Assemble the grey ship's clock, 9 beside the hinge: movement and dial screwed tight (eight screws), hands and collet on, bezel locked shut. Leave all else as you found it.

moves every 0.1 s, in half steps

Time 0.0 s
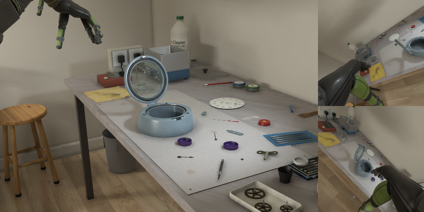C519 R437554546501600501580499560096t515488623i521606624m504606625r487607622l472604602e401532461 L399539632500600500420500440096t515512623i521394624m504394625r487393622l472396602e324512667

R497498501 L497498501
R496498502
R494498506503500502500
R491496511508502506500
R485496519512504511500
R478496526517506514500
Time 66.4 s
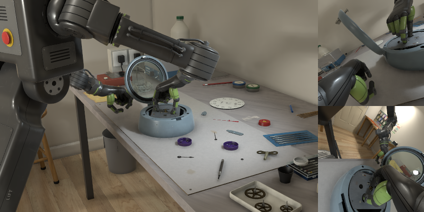C519 R501624584490599505409489541028t515517625i515576626m506543575r490540566l479539560e524563503 L462636616537593499421531447003t517466607i518440607m506457574r490460566l479461559e358574632

R496498499500528500500i499500499
R497498498500534500500
R496498499500534500500
R494498498500534500500
R494498498500532500500i500500501
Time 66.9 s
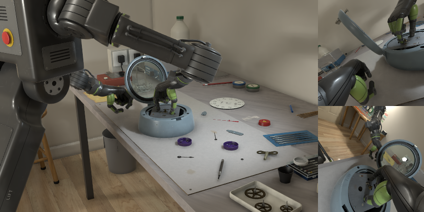C519 R501624585492599507425489566028t513517625i515576625m506544575r490540566l479539560e524562495 L462636616537593499421531447003t517466607i518440607m506457574r490460566l479461559e358574632

R494498498500532500500
R494500498500534500500t503501499
R494500498500534500500t504501500
R491500499500534500500t506501500
R491500499500534500500t507501500
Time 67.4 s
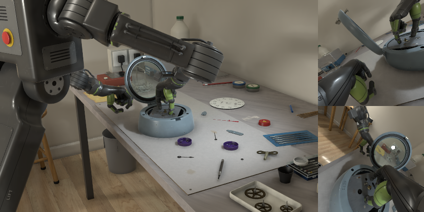C519 R501624585495599510449489586029t511517624i515577626m506543575r490540566l479539560e525561489 L462636616537593499421531447003t517466607i518440607m506457574r490460566l479461559e358574632

R491502499499534502500e501494491
R489502498499534502500t508502500
R489502498499534502500t510502501
R488502499499534502500t512501501
R487502501499532502500t513501501
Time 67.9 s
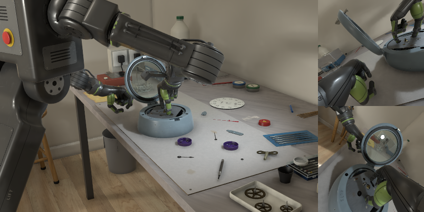C519 R501624586498599511478489597028t510517624i515577626m506543575r490540566l479539560e524561486 L463636616537593499421531447003t517466607i518440607m506457574r490460566l479461559e358574632

R486502500499520502500t514501501
R488502499t515502501
Rt516502500
R489502498500502500500t516502500
hold
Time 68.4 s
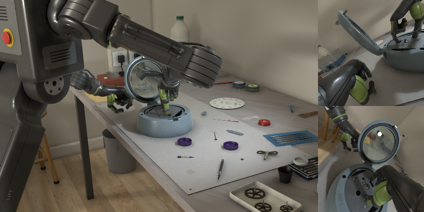C519 R501624586499599511486489599028t514517624i515577626m506543575r490540566l479539560e523563485 L462636616537593499421531447003t517466607i518440607m506457574r490460566l479461559e358574632

Rt514502500
hold
hold
hold
hold
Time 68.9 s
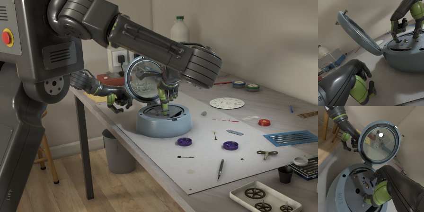C519 R501624586499599511487489599027t518518625i515577626m506543575r490540566l479539560e523563485 L462636616537593499421531447003t517466607i518440607m506457574r490460566l479461559e358574632

Rt509500500
Rt507500500
hold
Rt505500500
R494502498499504502500t504499500
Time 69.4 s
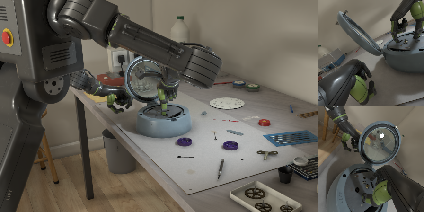C519 R500624586499599511487489599027t520518625i515577626m506543575r490540566l479539560e523563485 L462636616537593499421531447003t517466607i518440607m506457574r490460566l479461559e358574632

R496504499499514502500t502499500
R496504499500524500500
R496502499500528500500t500499500
R496502499500530500500
R496502499498530499500t500500499
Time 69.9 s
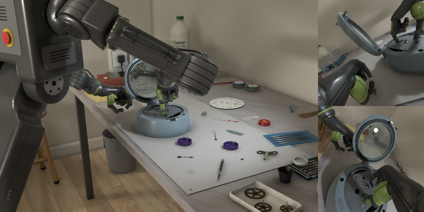C519 R500624586500599511507489599028t517517624i515577626m506543575r490540566l479539560e520568484 L462636616537593499421531447003t517466607i518440607m506457574r490460566l479461559e358574632

R497502501498530499500
R497502501501530498500
R496500499501530498500
R496502499500530500500t503500501
R494502501500530500500
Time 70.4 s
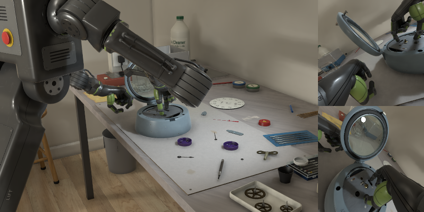C519 R501624586503599510534489593028t514517623i515577626m506543575r490540566l479539560e516575485 L462636616537593499421531447003t517466607i518440607m506457574r490460566l479461559e358574632

R493500500500530500500e485524519
R493502500500528500500
R493502500500518500500t506499501
R493500500t507499501
Rt508499501
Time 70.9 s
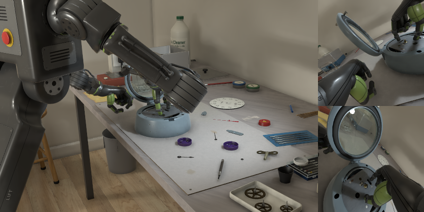C519 R501624586505599510551489586027t513518624i515577626m506543575r490540566l479539560e514579488 L462636616537593499421531447003t517466607i518440607m506457574r490460566l479461559e358574632

Rt508499501
Rt508499500
R494502501
Rt506498500
hold
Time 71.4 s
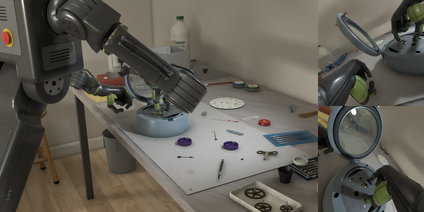C519 R500624586505599510551489585028t517518624i515577626m506543575r490540566l479539560e514579488 L462636616537593499421531447003t517466607i518440607m506457574r490460566l479461559e358574632

hold
Rt503498500
hold
Rt502499500
hold
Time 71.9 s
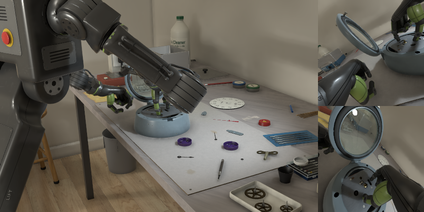C519 R500624586505599510551489586029t517517624i515577626m506543575r490540566l479539560e514579488 L462636616537593499421531447003t517466607i518440607m506457574r490460566l479461559e358574632

Rt501499500
hold
R498500499500506500500t500499500
R499500497498514499500
R499500497498520499500
